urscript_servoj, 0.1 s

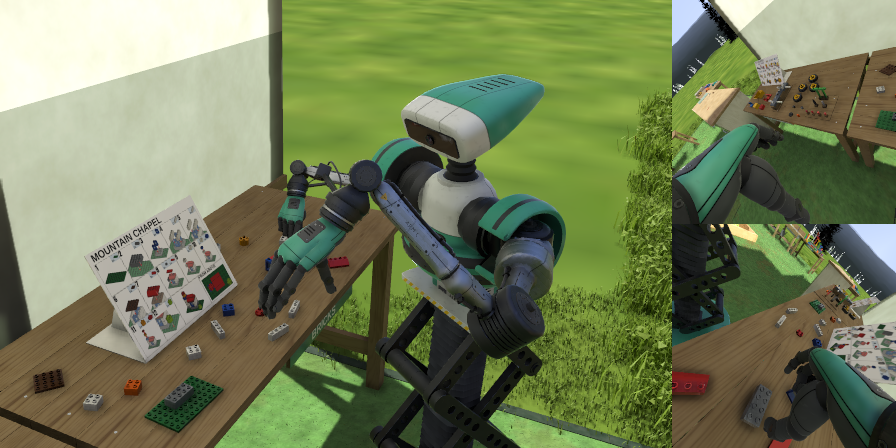R joints -44 39 67 88 96 -99 -95, 141 -593 871, 1 1 -100, 63 78 1, 47, tips 15 5 123, 15 89 124, 6 44 74, -10 41 66, -21 40 59. L joints 91 44 -44 94 62 -105 35, 543 229 1239, 0 0 -100, -100 0 0, 96, tips 15 12 123, 21 -106 124, 4 -106 125, -13 -107 122, -28 -104 102. Torso joints 285. Base. Camera 945 1037 1798, -45 -78 -43, -87 49 3
servoj([-0.7612, 0.6757, 1.1684, 1.5391, 1.6762, -1.7234, -1.6513]) # right
rq_move(130) # right
set_thumb([0.015, 0.005, 0.123]) # right
set_index([0.015, 0.089, 0.124]) # right
set_middle([0.006, 0.044, 0.074]) # right
set_ring([-0.010, 0.041, 0.066]) # right
set_little([-0.021, 0.040, 0.059]) # right
servoj([1.5811, 0.7635, -0.7691, 1.6487, 1.0792, -1.8311, 0.6145]) # left
rq_move(0) # left
set_thumb([0.015, 0.012, 0.123]) # left
set_index([0.021, -0.106, 0.124]) # left
set_middle([0.004, -0.106, 0.125]) # left
set_ring([-0.013, -0.107, 0.122]) # left
set_little([-0.028, -0.104, 0.102]) # left
set_torso([0.285])
set_base([0.000, 0.000, 0.0000])

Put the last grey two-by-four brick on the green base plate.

servoj([-0.7266, 0.6661, 1.0942, 1.4605, 1.6339, -1.6717, -1.7334]) # right
set_thumb([0.016, 0.004, 0.123]) # right
set_ring([-0.010, 0.041, 0.065]) # right
set_base([0.000, 0.000, 0.0002])
